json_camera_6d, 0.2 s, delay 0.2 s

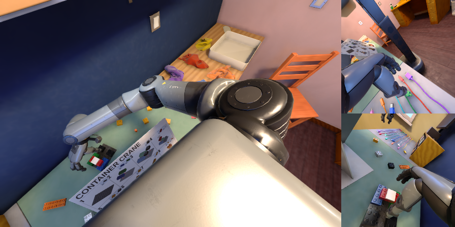R -404 231 620, 6 53 84, -55 72 -42, 88, tips 17 -8 123, 28 96 125, 6 99 125, -13 40 66. L -413 731 302, 0 51 86, -82 49 -29, 50, tips 17 -13 124, 27 -80 125, 6 -80 124, -13 -40 67. Base. Camera 737, 0 -51 -86
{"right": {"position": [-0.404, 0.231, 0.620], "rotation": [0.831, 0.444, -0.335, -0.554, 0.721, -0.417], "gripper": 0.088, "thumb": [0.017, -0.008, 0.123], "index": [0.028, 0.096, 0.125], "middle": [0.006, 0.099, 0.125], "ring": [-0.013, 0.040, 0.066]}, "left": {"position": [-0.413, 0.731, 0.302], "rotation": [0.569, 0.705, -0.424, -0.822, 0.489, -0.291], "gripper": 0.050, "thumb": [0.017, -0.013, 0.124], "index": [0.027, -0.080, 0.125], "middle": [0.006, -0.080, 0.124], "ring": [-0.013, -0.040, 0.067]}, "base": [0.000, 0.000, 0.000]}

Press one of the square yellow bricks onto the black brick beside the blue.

{"right": {"position": [-0.361, 0.174, 0.617], "rotation": [0.772, 0.522, -0.363, -0.634, 0.666, -0.393], "gripper": 0.058, "thumb": [0.017, 0.009, 0.123], "index": [0.027, 0.084, 0.125], "middle": [0.006, 0.084, 0.125], "ring": [-0.013, 0.041, 0.066]}, "left": {"position": [-0.413, 0.731, 0.302], "rotation": [0.569, 0.705, -0.423, -0.822, 0.489, -0.292], "gripper": 0.050, "thumb": [0.017, -0.013, 0.124], "index": [0.027, -0.080, 0.125], "middle": [0.006, -0.080, 0.124], "ring": [-0.013, -0.040, 0.067]}, "base": [0.000, 0.000, 0.000]}
